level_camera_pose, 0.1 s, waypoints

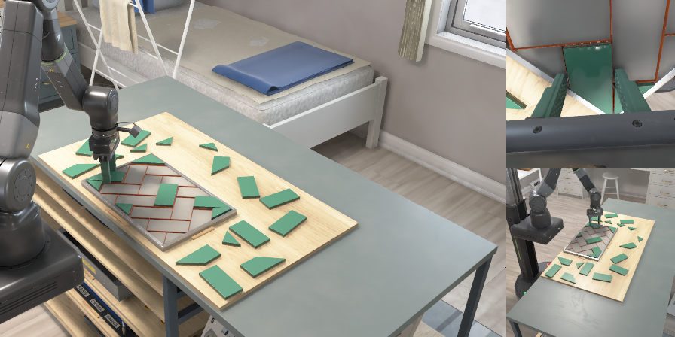R -378 927 1476, 0 100 0, -4 0 -100, 55. Base. Camera 970, 2 52 85, 100 -3 0
R405732619500600500496500400055 B500500500

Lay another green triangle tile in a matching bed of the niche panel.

R406730619500600500497500400055 B499500500
